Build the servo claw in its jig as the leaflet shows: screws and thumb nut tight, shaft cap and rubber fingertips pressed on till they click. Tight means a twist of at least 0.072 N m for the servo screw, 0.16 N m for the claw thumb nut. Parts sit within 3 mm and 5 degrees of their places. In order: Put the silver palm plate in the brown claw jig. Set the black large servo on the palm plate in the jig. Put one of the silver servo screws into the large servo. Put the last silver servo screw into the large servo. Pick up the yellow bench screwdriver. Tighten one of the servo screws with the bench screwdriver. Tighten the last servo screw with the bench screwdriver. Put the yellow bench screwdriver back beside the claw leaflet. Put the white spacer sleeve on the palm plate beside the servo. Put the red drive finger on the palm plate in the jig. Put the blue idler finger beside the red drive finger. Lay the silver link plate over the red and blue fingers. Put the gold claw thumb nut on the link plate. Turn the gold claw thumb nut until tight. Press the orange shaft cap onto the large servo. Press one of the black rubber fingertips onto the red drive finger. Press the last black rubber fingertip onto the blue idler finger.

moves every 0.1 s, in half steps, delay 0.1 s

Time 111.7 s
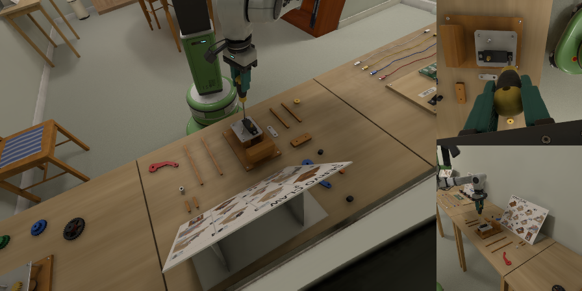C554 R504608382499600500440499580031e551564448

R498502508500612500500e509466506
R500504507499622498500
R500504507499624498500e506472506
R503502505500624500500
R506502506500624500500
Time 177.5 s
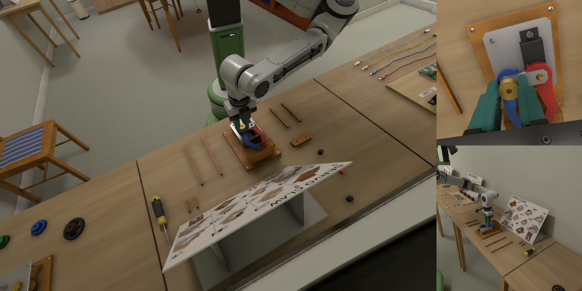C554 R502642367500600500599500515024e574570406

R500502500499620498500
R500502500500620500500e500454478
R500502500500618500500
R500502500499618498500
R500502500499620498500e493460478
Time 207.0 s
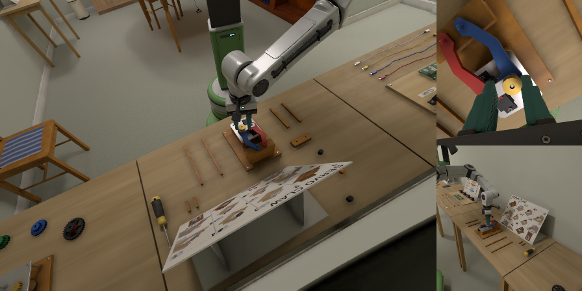C554 R504636366500600499400500501033e576550400

R597500458487480494500e543520565
R598512457486480493500
R598518457486480493500
R600518456487480494500
R600516456485482495500
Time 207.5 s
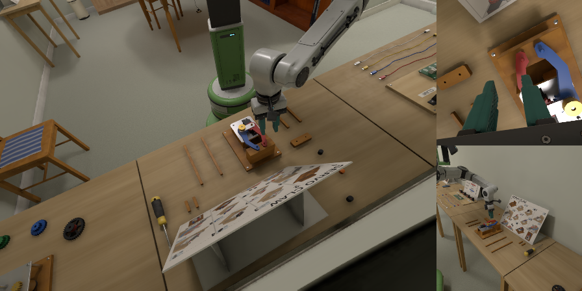C554 R529638355506599488402504482033e585553415

R600516456485482495500
R598516457485480495500
R597518455485480495500
R598518457483482497500
R597516458483482497500e506512520
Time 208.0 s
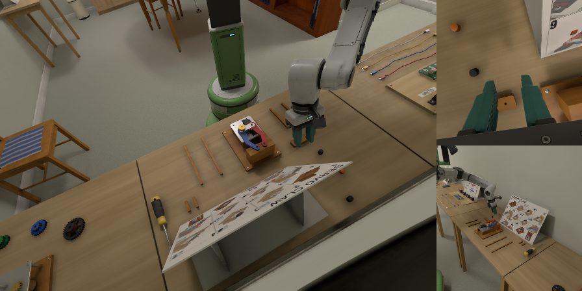C554 R556643342513596477406504465033e588556423

R592518458484482498500e502516513
R585524458484484498500e497522507
R570530464487488499500
R551534469492492498500
R527530480
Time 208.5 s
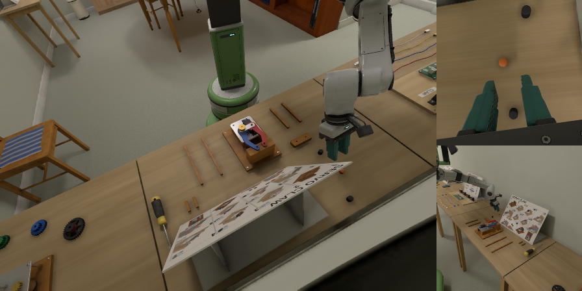C554 R578649332518593467412500452033e587562424

R509520489
R501510497
hold
hold
R500498500
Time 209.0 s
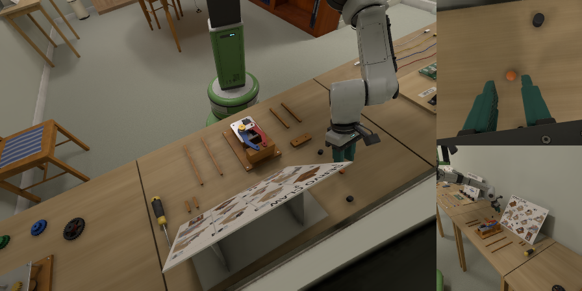C554 R580653330519592467413500451033e586564423

R501500497
R502514492
R503532486500498500500
R503538483
R505534485
R505524489
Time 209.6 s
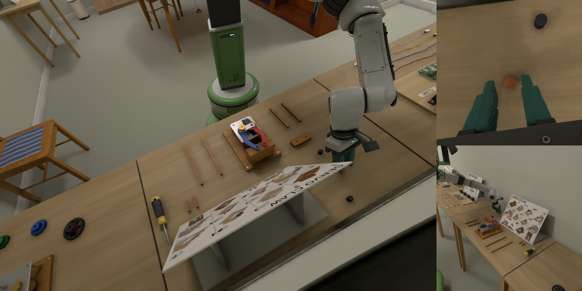C554 R581659327519592467413500450033e583569419

R503516493
hold
hold
R501500502498500501467
hold
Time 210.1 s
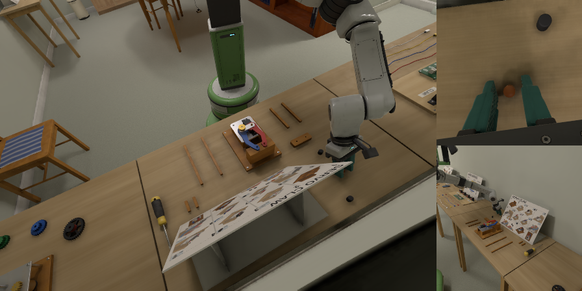C554 R582662326519592467413500451033e582571418

R500500500500500500500
hold
hold
hold
hold
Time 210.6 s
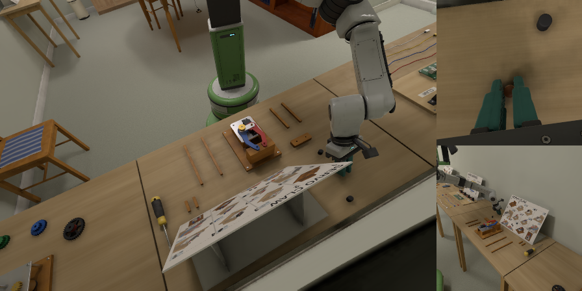C554 R582662326519592466413500451014e582571418

hold
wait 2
R492470506
R480444513
R457436529500502500500e526454521
R432450542
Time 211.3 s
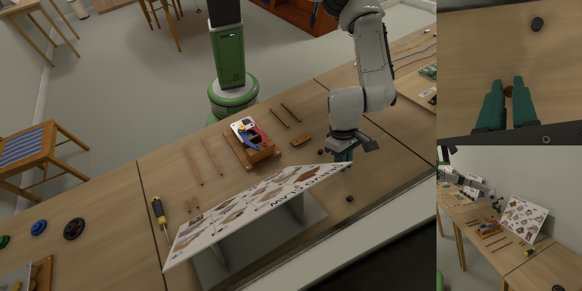C554 R577654329519592466413500451014e585565421

R419460551500502500500
R414468554500502500500
R409472555503504501500
R409474555
R412474556501502502500
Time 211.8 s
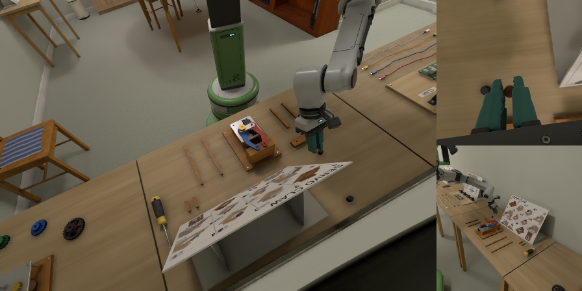C554 R555645343518592466412500453014e588559426

R412474556500502500500
R411472554500502500500
R411472554500504500500
R412474556
R412474556502502499500
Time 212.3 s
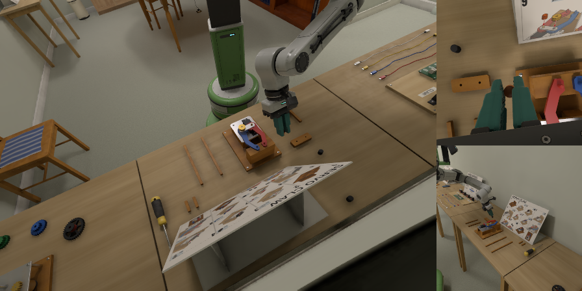C554 R532637357517592464410499455014e587560423

R413478553503502501500
R418484550
R432500542500502500500
R449516531
R473522518500502500500
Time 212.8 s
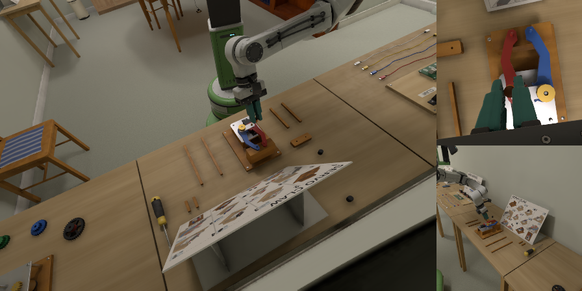C554 R513636369516592465410500457014e581565414

R490518507
R500510500
hold
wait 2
R501502502
R501504502
